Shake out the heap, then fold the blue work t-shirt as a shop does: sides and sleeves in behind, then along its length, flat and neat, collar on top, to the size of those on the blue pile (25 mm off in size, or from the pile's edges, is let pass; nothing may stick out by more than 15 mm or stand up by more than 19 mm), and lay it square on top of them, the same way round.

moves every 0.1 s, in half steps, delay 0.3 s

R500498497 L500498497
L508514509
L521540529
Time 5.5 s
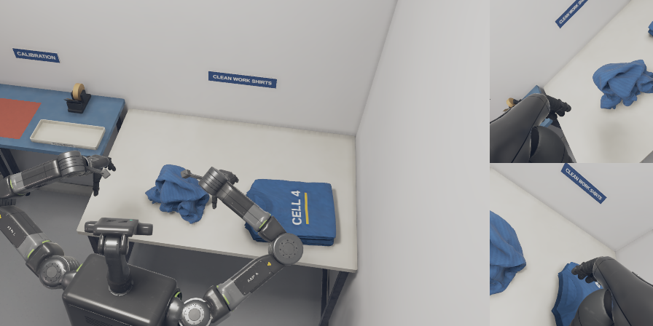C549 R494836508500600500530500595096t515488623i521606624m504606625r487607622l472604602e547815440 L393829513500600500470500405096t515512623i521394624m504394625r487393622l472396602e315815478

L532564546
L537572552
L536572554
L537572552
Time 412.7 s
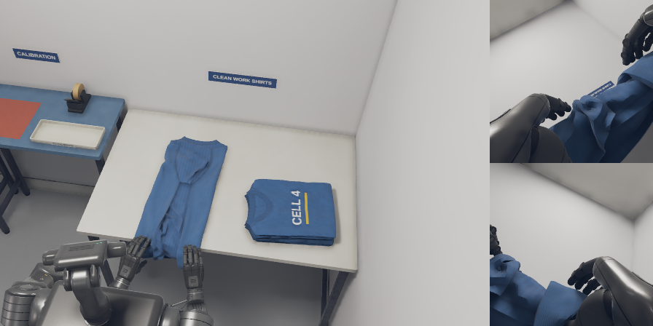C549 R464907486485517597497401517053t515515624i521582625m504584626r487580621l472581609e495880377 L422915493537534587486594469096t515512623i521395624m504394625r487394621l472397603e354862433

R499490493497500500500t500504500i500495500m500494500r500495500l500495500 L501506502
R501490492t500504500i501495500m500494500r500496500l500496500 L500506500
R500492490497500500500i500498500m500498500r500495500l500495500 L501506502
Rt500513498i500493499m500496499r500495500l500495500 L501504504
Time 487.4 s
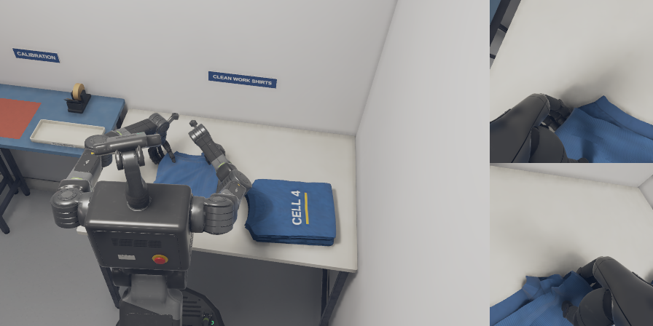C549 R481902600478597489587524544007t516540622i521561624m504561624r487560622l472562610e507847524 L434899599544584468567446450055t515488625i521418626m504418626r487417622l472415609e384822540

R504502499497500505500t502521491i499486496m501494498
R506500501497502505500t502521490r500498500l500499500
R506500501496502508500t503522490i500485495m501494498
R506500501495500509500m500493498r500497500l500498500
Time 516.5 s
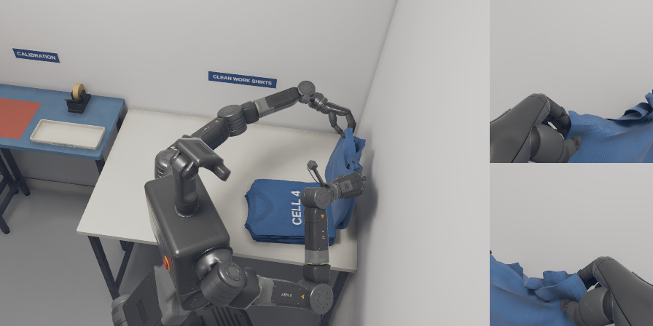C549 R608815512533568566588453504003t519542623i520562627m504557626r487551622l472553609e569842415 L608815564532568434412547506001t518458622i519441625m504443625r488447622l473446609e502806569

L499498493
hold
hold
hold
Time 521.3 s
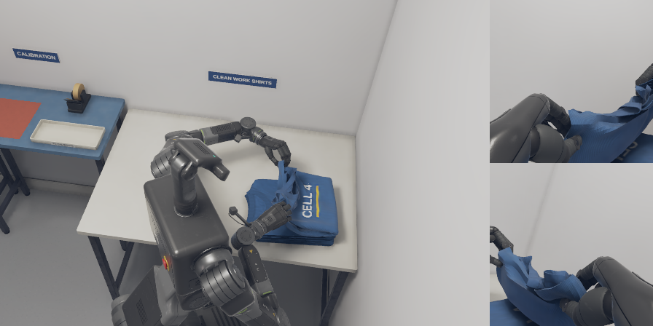C549 R551863512542563566568431523002t520542623i520562627m504557626r487551622l472553609e541871402 L554863565541563434432570524001t519457622i519441625m504443625r488447622l473446609e451844572

R472530497499498496500 L473530499501504494500
R472532497499498496500 L473530499501504494500
R473530499499498496500 L475530497
R480522498 L480522498502502499500
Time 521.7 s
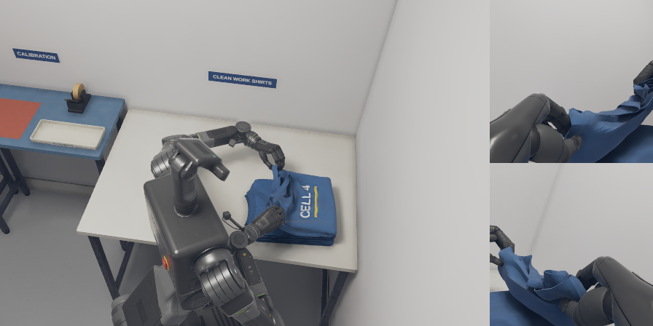C549 R545870512543562565566428524002t520542623i520562627m504557626r487551622l472553609e537872401 L548870565542562434435571526001t519457622i519441625m504443625r488447622l473446609e448847570

hold
Rt499526487
R502498499
hold
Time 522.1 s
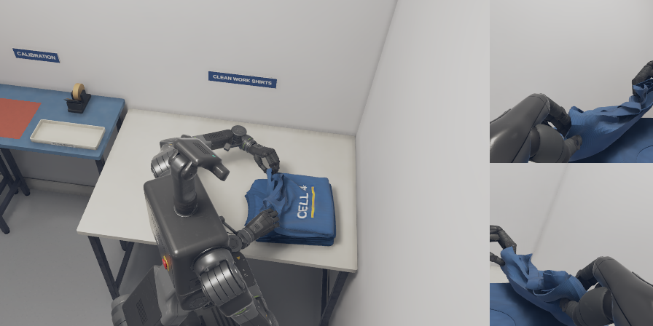C549 R541876512544561565563427526002t520542623i520562627m504557626r487551622l472553609e533874401 L543876565542561433437573527001t519457622i519441625m504443625r488447622l473446609e446849568

hold
hold
R503498497 L503498500
R505498496
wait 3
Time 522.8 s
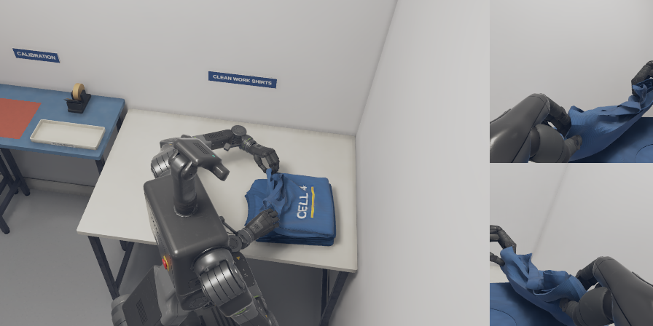C549 R541876512544561565564427526002t520542623i520562627m504557626r487552622l472553609e533874401 L543875565542561433437573527001t519457622i519441625m504443625r488447622l473446609e446849568

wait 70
R497506497501496494500 L497506500501504494500
R493514498500490490500 L493514501500508490500
R492522496500488487500 L492520499500510487500
R492522499500488487500e518492491 L492520499500512487500
R490522498500488487500 L493520501500512487500
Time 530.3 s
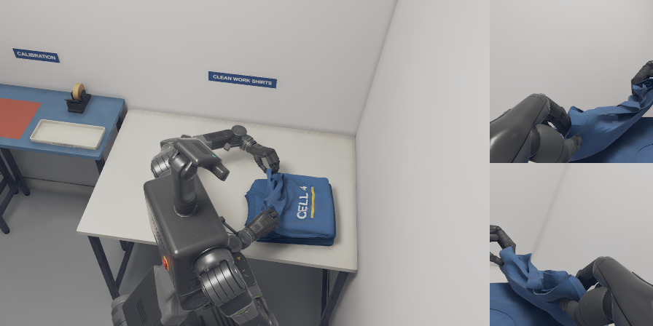C549 R541876512544561566563427526002t520543623i520562627m504557626r487551622l472553609e534874400 L543876565542561433438573528001t519457622i519441625m504443625r488447622l473446609e446849568

R490522498500488487500 L493520501500512487500
R492520496500488487500 L492520499501512489500
R492520499501488489500 L492520499501512489500
R490520498500488487500 L492520499501512489500
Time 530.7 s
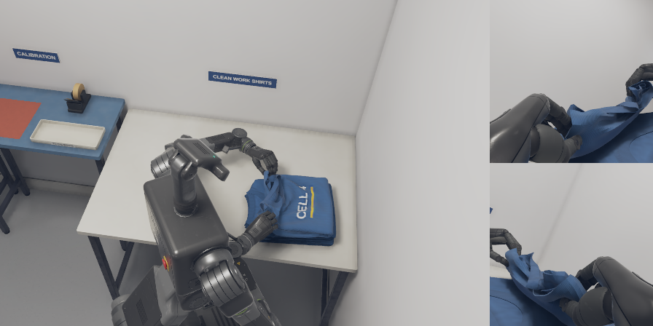C549 R539880512544557569554422531002t520543623i520562627m504557626r487551622l472553609e537872398 L541880565542557430447579532001t519457622i519440625m504443625r488447622l473446609e451852566

R492520496501488489500 L493520501500512487500
R495512497501492492500 L494512499
R499506498
hold
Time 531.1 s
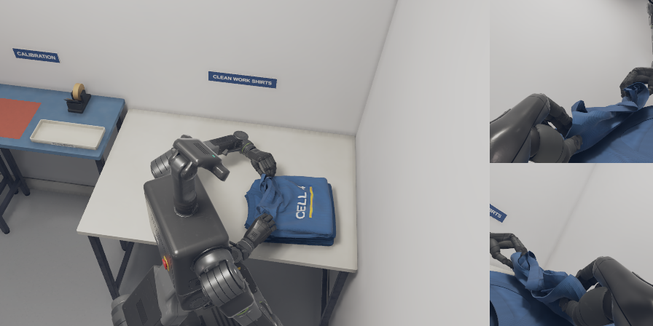C549 R538884512543554572546418534002t521543623i520562627m504557626r487551622l472553609e538871396 L540884565542554427455582535001t519457622i519440625m504443625r488447622l473446609e458853565

hold
hold
hold
hold
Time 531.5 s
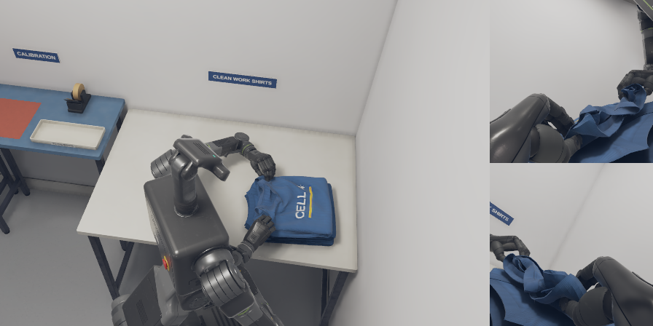C549 R537886512542552574540416536002t521543623i520562627m504557626r487552622l472553609e539871396 L539886565541552425460584537001t519457622i519440625m504443625r488447622l473446609e462854564

R502498499t498524488i500478492m501492496
Rt496513494i501485495m500495497r500502500l500503500
R503496500t495498500i502494498m500501499r500507499l499507500
R503496500t494493502i502496499m500501500l500507500
R504494502t494489501i500501498m500505499r500508499l500507500
Rt494493501i500499499m500502500r500504500l501503500
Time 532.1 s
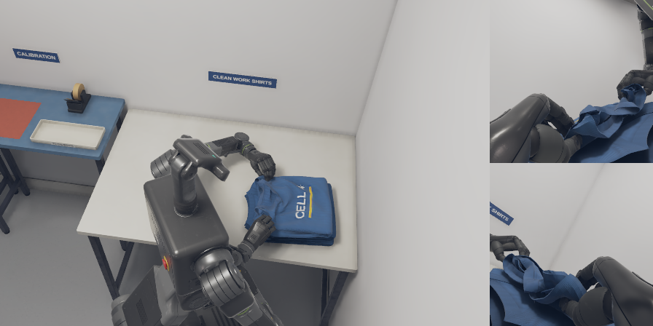C549 R537886512542552574540416536002t521543623i519562627m504557626r487552622l472554609e539871396 L539886565541552425460584537001t519457622i519440625m504443625r488447622l473446609e462854564

R503494500498502501500t496490499i500506499m500507500r500507500l500507500
R503494500494502502500t497494499i500502500m500502500r500503501l500503500
R503492503493504503500t499490499i500507500m500506500r500507500l500507500
R504494502493504503500t501498500i500503500m500502500r500503500l500503500
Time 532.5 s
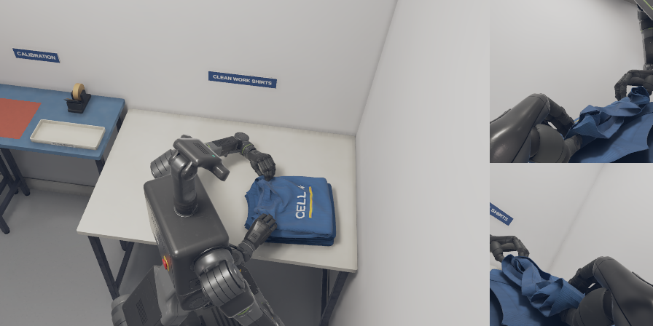C549 R537885513542552574540416536015t514531625i521561625m504561625r487561621l473562609e539871396 L539886565541552425460584537001t519457622i519440625m504443625r488447622l473446609e462854564

R504494502494504502500t502497500i500506500m500506500r500506500l500507500
R504494499494504502500
R503492500494504502500t501496500i500506500m500506500r500506500l500507500
R503492500493506503500t501498500i500503500m500503500r500503500l500503500
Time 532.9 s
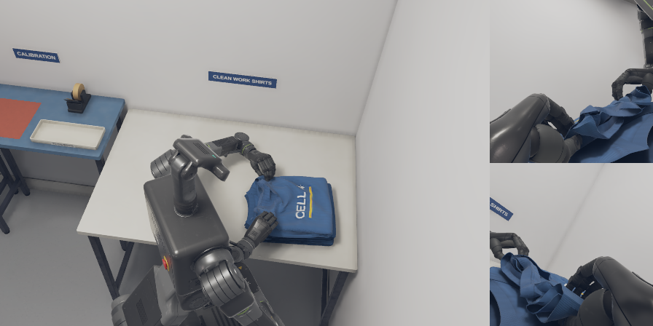C549 R538884513543556571543419539028t513524624i521567625m504567625r487567621l472569609e539871397 L539886565541552425460584537001t519457622i519440625m504443625r488447622l473446609e462854564

R504494502494506502500t500495500i500506500m500506500r500506500l500505500
R504494502494504502500t500498500i500503500m500503500r500503500l500502500
R504494502494504502500t500494500i500506500m500506500r500506500l500506500
R502492499494504502500t500497500i500502500m500502500r500502500l500503500
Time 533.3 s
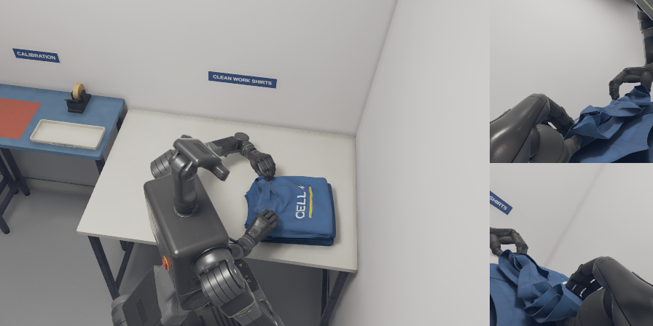C549 R538883513544560567546421541037t515521624i521572625m504572625r487573622l472575609e538871398 L539886565541552425460584537001t519457622i519440625m504443625r488447622l473446609e462854564

R500494484t500495500i500504500m500505500r500504500l500505500
R496494470498502501500t500498500m500502500l500502500
R494496458t500496500i500504500m500504500r500504500l500503500e506496467
R492494455t500498500m500502500
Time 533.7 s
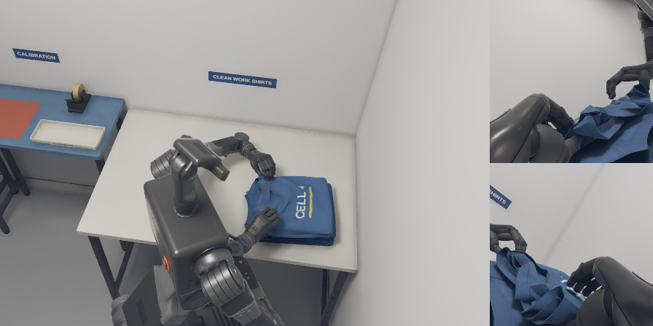C549 R539883514545563564548423542047t515516624i521578625m504578625r487578622l472581609e538872399 L539886565541552425460584537001t519457622i519440625m504443625r488447622l473446609e462854564

R493496454t500497500i500503500m500503500r500503500l500503500
R493494457
R493496457t500497500i500502500m500502500r500502500l500502500
R494494461498500501500
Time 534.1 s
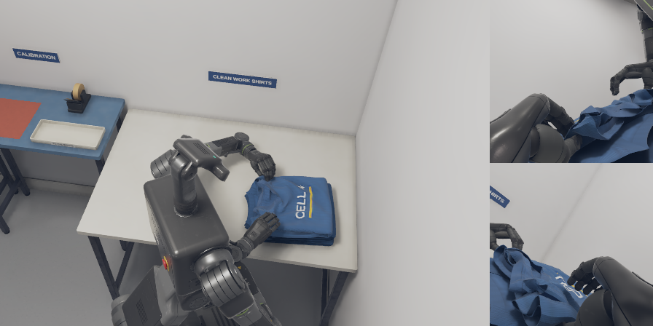C549 R538882507545564563549424543054t515513624i521581625m504581625r487582622l472584609e538871394 L539886565541552425460584537001t519457622i519440625m504443625r488447622l473446609e462854564

R499484473489502506500
R504470489479504512500
R508460501471504515500e516498533
R508460504470504517500e519498546
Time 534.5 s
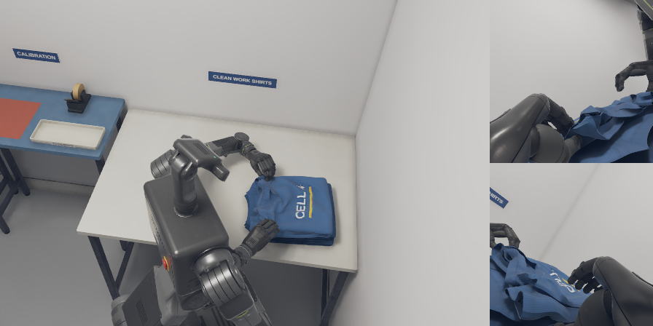C549 R536881499545564562549424543059t515510624i521584625m504584625r487584622l472587609e538870387 L539886565541552425460584537001t519457622i519440625m504443625r488447622l473446609e462854564

R507462502470504517500
R507462502470504517500
R507460502470504517500
R507464502471504515500
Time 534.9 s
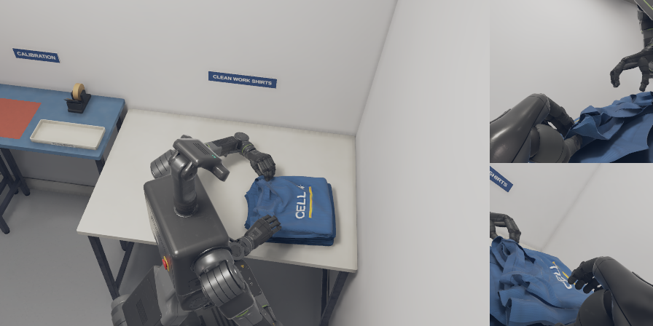C549 R537876498540577550556436553059t515509624i521584625m504584625r487584622l472587609e540870391 L539886565541552425460584537001t519457622i519440625m504443625r488447622l473446609e462854564

R503474500480502511500
hold
hold
hold
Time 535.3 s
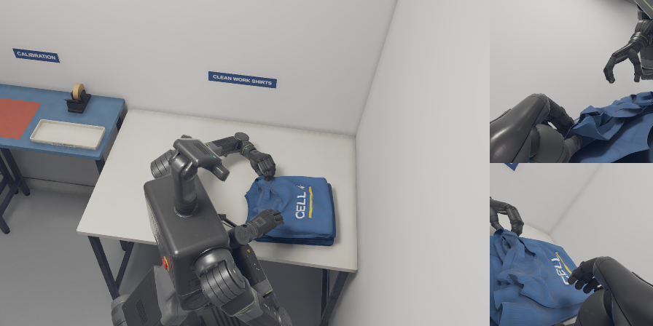C549 R538869498531590531564456563059t515509624i521584625m504584625r487584622l472587609e542870403 L539886565541552425460584537001t519457622i519440625m504443625r488447622l473446609e462854564

hold
hold
R498504510500494500500t500504500i500498500m500499500r500498500l500498500
R496510521500490500500t501509500i500496500m500498500r500496500l500495500
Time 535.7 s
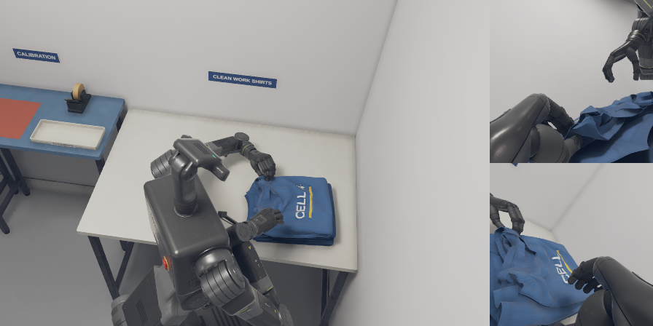C549 R538868498530591529565458564059t515509624i521584625m504584625r487584622l472587609e542870405 L539886565541552425460584537001t519457622i519440625m504443625r488447622l473446609e462854564

R494512528500486500500t500504500m500496500
R494512528502486499500t500508500i500495500m500497500r500495500l500495500e511492507
R494512528503486500500t500501500i500498500r500498500l500498500e512490506
R496512527500488500500t500503500i500495500m500495500r500495500l500496500 L500498497
R496512527500486500500
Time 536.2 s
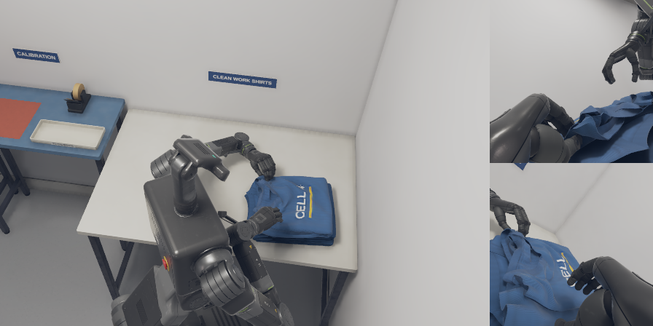C549 R537870501528591531561458567051t515515624i521581625m504582625r487581622l472582609e543869406 L539886565541552425460584537001t519457622i519440625m504443625r488447622l473446609e462854564

R494512528500486500500t500503500i500496500m500495500r500495500l500495500
R494512528503486500500t500502500i500499500m500499500
R495510525503488500500t501510498i500495499m500498499
R497506515t500501500i500499500m500498500
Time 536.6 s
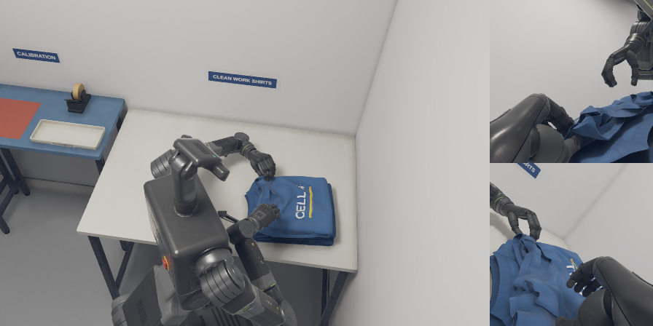C549 R536872507526591533555458572043t515518624i521576625m504577625r487576622l472578609e545868407 L539886565541552425460584537001t519457622i519440625m504443625r488447622l473446609e462854564

R499502506500496500500t500504500i500498500
Rt500511498i499494499m500496499
Rt500501500i499500500m501500500
Rt500495501i500502501m500500501
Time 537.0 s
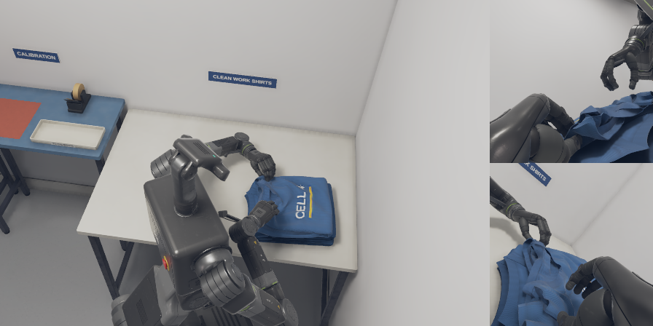C549 R535875512523590536549457576033t516525623i521572625m504574625r487573622l472575609e546867408 L539886565541552425460584537001t519457622i519440625m504443625r488447622l473446609e462854564

Rm500501501
R500500497i501501500r500499500
R502510499502498499500
R500522500505498496500i500499500m500499500
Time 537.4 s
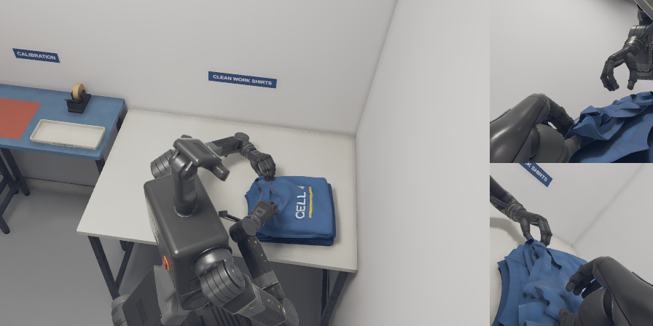C549 R535875512523591536549458576031t515526623i520571625m504573625r487573622l472575609e546867408 L539886565541552425460584537001t519457622i519440625m504443625r488447622l473446609e462854564

R501532502507496497500
R501532502509496495500t500501500r500499500l500499500e496504480
R504530502507496497500
R503530503506496495500
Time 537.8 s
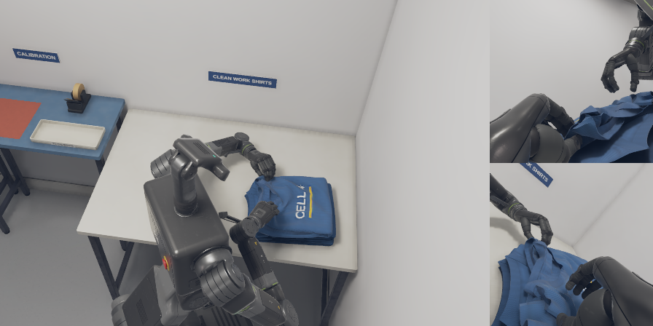C549 R536877513524590537548456576035t515522624i521572625m504572625r487573622l472575609e546867407 L539886565541552425460584537001t519457622i519440625m504443625r488447622l473446609e462854564

R502522506505498496500
R505510509
R509500514t500499500
R510498515
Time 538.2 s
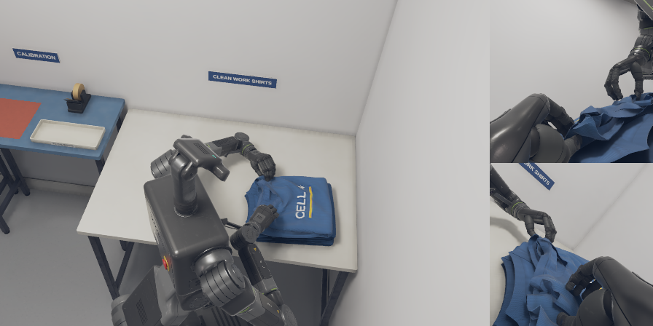C549 R536882513525588541545452575034t515522624i521571625m504572625r487572622l472574609e545868403 L539886565541552425460584537001t519457622i519440625m504443625r488447622l473446609e462854564

R508500517
R506500513t500502500i500497500m500497500r500498500l500497500
Rt500507499i500496499m500498499r500494500l500494500
R500500500t501516496i500492498m500496498
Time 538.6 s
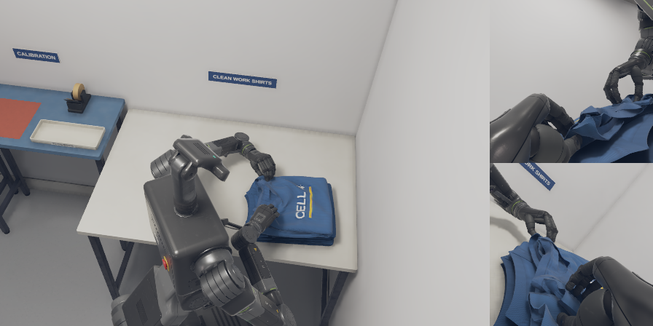C549 R537884516526587543544450575034t515522624i521571625m504572625r487572622l472574609e544868404 L539886565541552425460584537001t519457622i519440625m504443625r488447622l473446609e462854564

R498502494t502525493i499487497m500493498r500495500l500495500
R498502491t503526490i499486496m500492498
R497502493i500489497m500493499r500497500l500497500
R497500493t502514494i500490497m500495499r500496500l500496500
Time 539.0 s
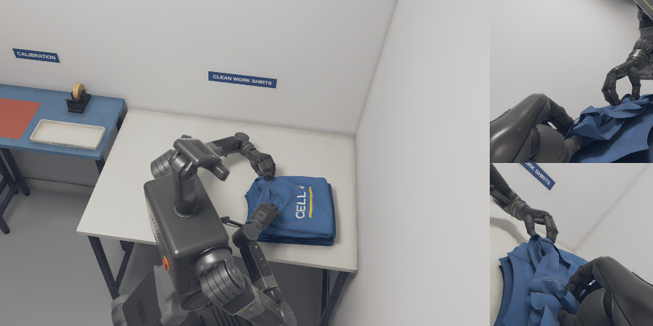C549 R538884518526587543544450575024t515529623i521567624m504569624r487567622l472569609e544868406 L539886565541552425460584537001t519457622i519440625m504443625r488447622l473446609e462854564

R497500493i500489497m500495499r500496500
Rt502515494m500495499r500496500l500497500
R498500494t502516493i499487496m501494499r500497500l500497500
R498500494t502517493r500497500
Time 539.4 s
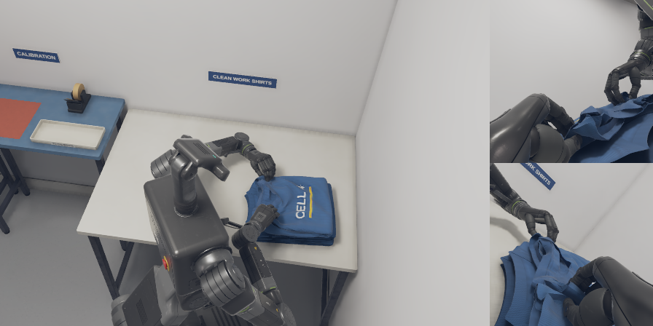C549 R537885517526587543544450575003t516543619i521561623m504562623r487563622l472565609e544869405 L539886565541552425460584537001t519457622i519440625m504443625r488447622l473446609e462854564

R498500494i499485495m500493498r500497500l500497500
R498500494t502518492r500497500
Rm500493498l500498500
Rt502519491i499484494r500497499
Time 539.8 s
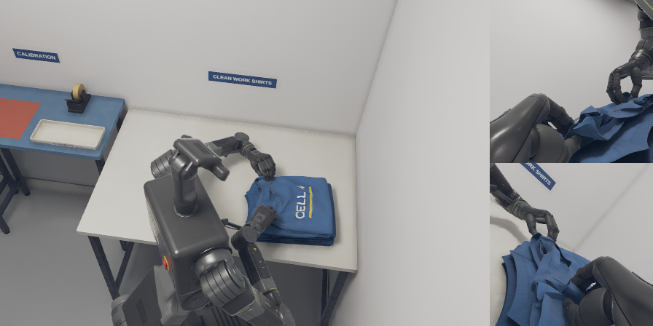C549 R537885516526587543544450575003t516543620i521561624m504561624r487559622l472561609e544869404 L539886565541552425460584537001t519457622i519440625m504443625r488447622l473446609e462854564

R500498497m501493497l501498500
hold
Rt502520491i500483494m500493497
hold
hold
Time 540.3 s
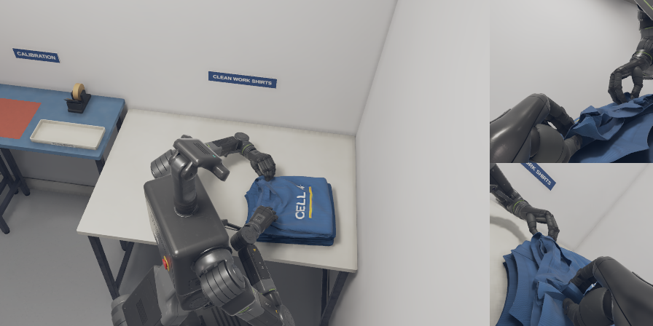C549 R536885516526587543544450575002t516543621i520561625m504559625r487557622l472558609e543869404 L539886565541552425460584537001t519457622i519440625m504443625r488447622l473446609e462854564

Ri500482494m501492497r501497500l500499500
Rt503521490
hold
Ri500482493m500491496l500499500
Rr500498499
Rt502522489
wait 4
R498498491501500502500
R496500485
R494502479
R492502481e501498486
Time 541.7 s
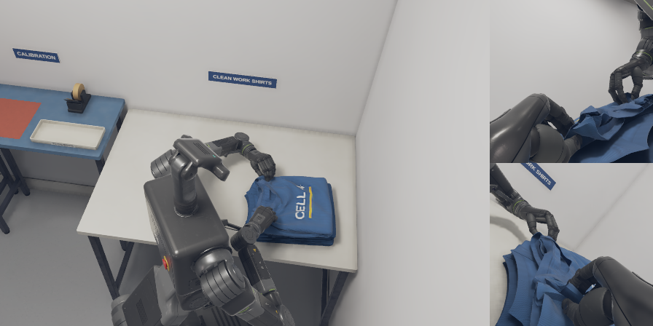C549 R536885516526587543544450575002t517542622i522560626m504558625r487555622l473555609e543869404 L539886565541552425460584537001t519457622i519440625m504443625r488447622l473446609e462854564

R492500481
R493500482
R495496484504494499500
R494490487507490497500
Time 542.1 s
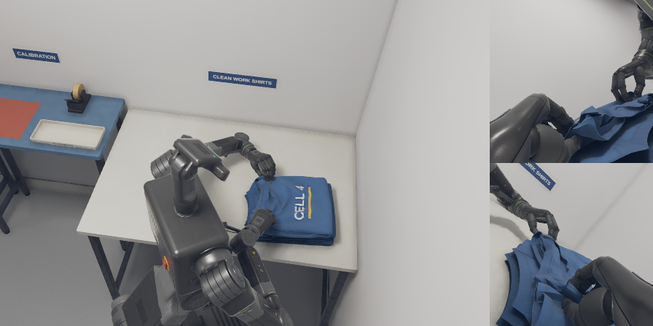C549 R535886513525587543544450574002t517542622i522560626m504558625r487555622l473555609e543869401 L539886565541552425460584537001t519457622i519440625m504443625r488447622l473446609e462854564

R496486488509486495500
R495484491509486495500
R498484491509486495500
R498484491509486495500
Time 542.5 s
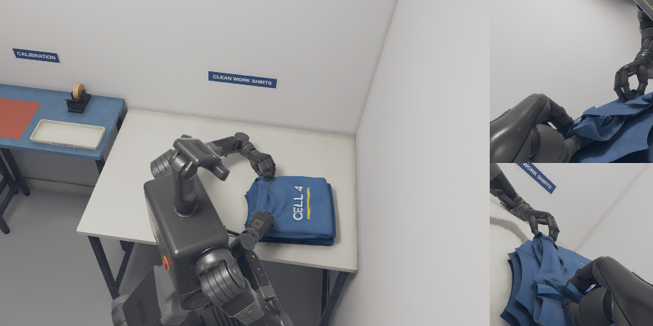C549 R534885510525585546541448575002t517542622i522560626m504558625r487555622l473555609e544868397 L539886565541552425460584537001t519457622i519440625m504443625r488447622l473446609e462854564

R498490491
R498494494504496499500
hold
hold
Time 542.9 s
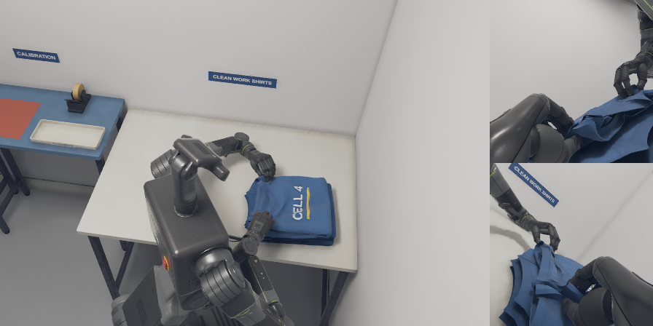C549 R533883509523582552534443575002t517542622i522560626m504559625r487555622l473555609e546866392 L539886565541552425460584537001t519457622i519440625m504443625r488447622l473446609e462854564

hold
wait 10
R501500494506500498500
R500500490512498496500
R500502487516498495500
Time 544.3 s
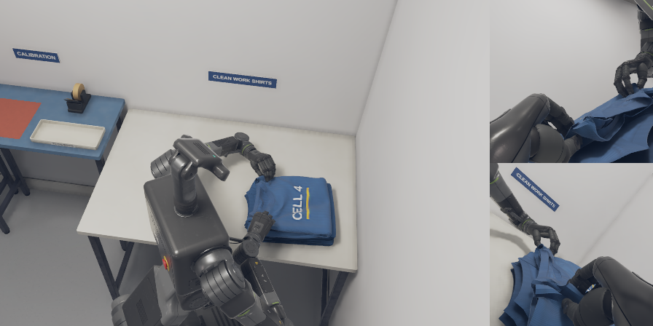C549 R533882509522581555531441575002t517543622i522560626m504559625r487555622l473555609e546866391 L539886565541552425460584537001t519457622i519440625m504443625r488447622l473446609e462854564

R497502487518498493500
R497504487518498493500
R497504487518498493500e477508472
R500502487518498493500
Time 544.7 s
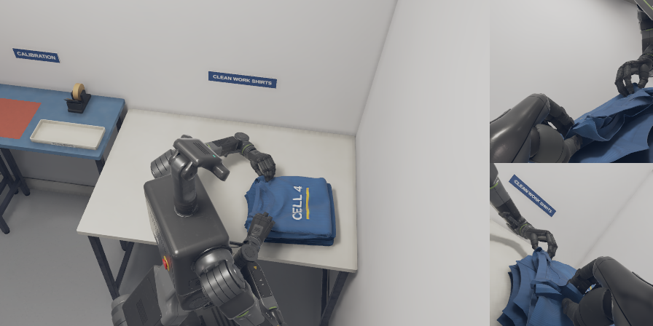C549 R533882508524576561529435570002t517543622i522560626m504559625r487555622l473555609e544867388 L539886565541552425460584537001t519457622i519440625m504443625r488447622l473446609e462854564

R498502488517498492500
R498502491i498481493
hold
hold
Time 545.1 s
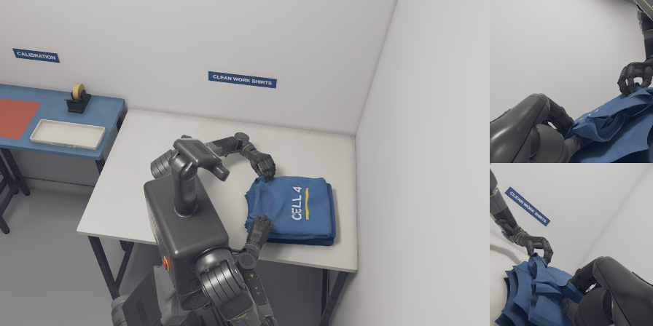C549 R533883506526567569524426563002t517543621i522560626m504559625r487555622l473555609e540868382 L539886565541552425460584537001t519457622i519440625m504443625r488447622l473446609e462854564

Rr500497499l500499500
hold
Rt501520491i498482493m501492497
R502496499t500513495i499486495m501494498
Rt500511497i499488496m500495498
R501494502t500507498i500490497m500496498r501500500l500502500
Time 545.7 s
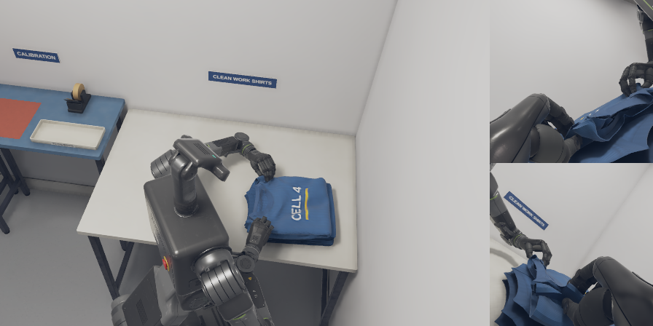C549 R533883505527565571523424561002t517543621i522561626m504559625r487554622l473555609e537869380 L539886565541552425460584537001t519457622i519440625m504443625r488447622l473446609e462854564

R501494502t499499500i500495498m500499499r500504500l500505500
R501494502503500500500t498489501i500503499m500505499r501507499l500510500
R501494502t498492502i500500499m500501500r500505500l500506500
R501494502t498488501i500507500m500506500r500509500l500507500
